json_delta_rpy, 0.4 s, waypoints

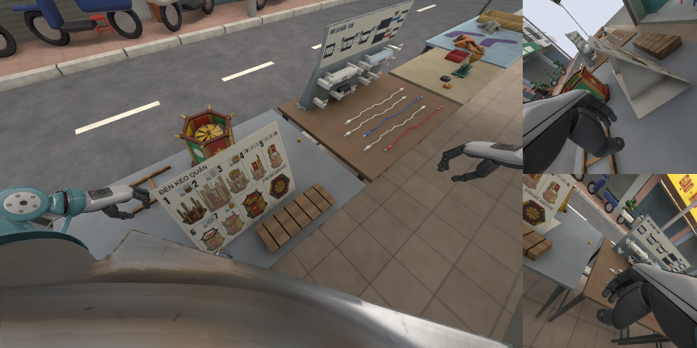R 520 -430 238, 3 0 -100, 81 59 2, 21, tips 15 29 124, 24 65 125, 6 65 125. L 208 431 152, 3 -1 -100, -89 45 -3, 30, tips 15 -24 124, 24 -70 126, 7 -70 125. Base. Head 15 56. Camera 108 18 647, 54 15 -83, 26 -97 0

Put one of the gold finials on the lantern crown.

{"right": {"position": {"x": 0.1, "y": 0.1, "z": 0.0}, "grip": 0.23, "thumb": {"thumb_x": 0.1, "thumb_y": 0.0, "thumb_z": 0.1}, "index": {"index_x": 0.0, "index_y": 0.1, "index_z": 0.0}, "middle": {"middle_x": 0.0, "middle_y": 0.1, "middle_z": 0.0}}, "left": {"position": {"x": -105.1, "y": 16.7, "z": -98.6}, "rotation": {"roll": 0.6, "pitch": 1.6, "yaw": -6.8}, "grip": 0.31, "thumb": {"thumb_x": 0.2, "thumb_y": 0.0, "thumb_z": 0.0}, "index": {"index_x": 0.0, "index_y": -0.1, "index_z": 0.0}, "middle": {"middle_x": 0.3, "middle_y": 0.3, "middle_z": 0.0}}, "head": {"pan": -0.1, "tilt": 0.0}}
